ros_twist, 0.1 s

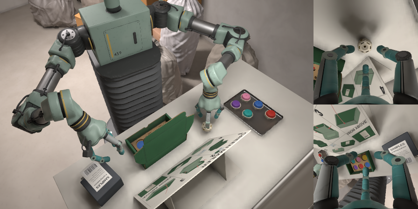R 561 -229 255, 32 34 -88, -64 -61 -47, 47, tips 0 -32 147, 27 16 147, -27 16 147. L 507 210 77, 13 0 -99, 15 99 2, 62, tips 0 39 147, 34 -19 147, -34 -20 147. Base. Camera 960 -227 937, -58 24 -78, 44 89 -5

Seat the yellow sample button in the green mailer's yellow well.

right_twist: {linear: {x: 0.000, y: 0.000, z: 0.000}, angular: {x: 0.00, y: 0.00, z: 0.00}}
right_gripper: {position: 0.047}
right_thumb: {thumb_x: 0.000, thumb_y: 0.000, thumb_z: 0.000}
right_index: {index_x: 0.000, index_y: 0.000, index_z: 0.000}
right_middle: {middle_x: 0.000, middle_y: 0.000, middle_z: 0.000}
left_twist: {linear: {x: 0.007, y: -0.003, z: -0.093}, angular: {x: -0.01, y: 0.29, z: 0.00}}
left_gripper: {position: 0.058}
left_thumb: {thumb_x: 0.000, thumb_y: -0.031, thumb_z: 0.000}
left_index: {index_x: -0.027, index_y: 0.013, index_z: 0.002}
left_middle: {middle_x: 0.021, middle_y: 0.020, middle_z: 0.001}
cmd_vel: {linear: {x: 0.000, y: 0.000}, angular: {z: 0.00}}
